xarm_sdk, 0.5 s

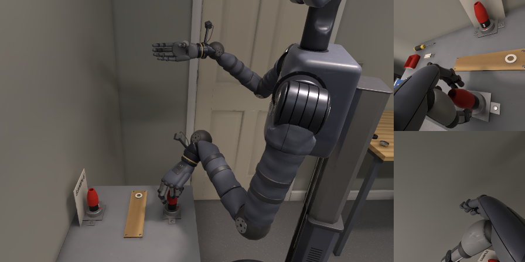R 543 -177 516, 27 95 17, 95 -23 -20, 96, tips 15 -12 123, 21 106 124, 4 106 125, -13 107 122, -28 104 102. L 398 128 78, 1 -1 -100, -52 -85 0, 45, tips 15 -17 124, 24 -77 126, 6 -76 125, -10 -40 66, -21 -39 60. Base. Camera 144 831 741, 22 -85 -47, -96 -28 6
right.set_servo_cartesian([542.8, -177.3, 516.1, -49.1, -74.9, -55.6])
right.set_gripper_position(850)
right.move_thumb(14.9, -12.1, 123.1)
right.move_index(21.1, 105.7, 124.2)
right.move_middle(3.9, 106.3, 125.3)
right.move_ring(-12.6, 106.7, 121.6)
right.move_little(-28.1, 104.4, 102.2)
left.set_servo_cartesian([398.3, 127.8, 78.2, 179.9, -0.6, -31.5])
left.set_gripper_position(397)
left.move_thumb(15.0, -16.9, 124.0)
left.move_index(24.0, -77.3, 125.7)
left.move_middle(5.8, -76.2, 125.0)
left.move_ring(-9.6, -40.2, 65.8)
left.move_little(-21.3, -38.8, 59.7)
base.move(0.0, 0.0, 0.0)

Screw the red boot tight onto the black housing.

right.set_servo_cartesian([542.0, -177.2, 516.7, -48.9, -75.0, -55.8])
left.set_servo_cartesian([396.8, 127.0, 78.2, 180.3, 0.0, -29.0])
left.set_gripper_position(350)
left.move_thumb(15.0, -20.4, 124.0)
left.move_index(24.0, -72.8, 124.7)
left.move_middle(5.8, -73.2, 125.0)
left.move_little(-21.1, -38.7, 59.7)
base.move(-0.1, 0.0, 0.0)
